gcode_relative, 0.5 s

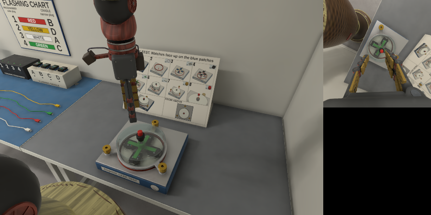R 386 89 1040, 1 0 -100, 72 69 0, 55. Base. Camera 66 -241 1393, 65 45 -61, 56 -83 -3

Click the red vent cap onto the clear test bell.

G91 G1 X-1.0 Y0.0 Z1.0 A-0.2 B0.1 C0.0 S79.6
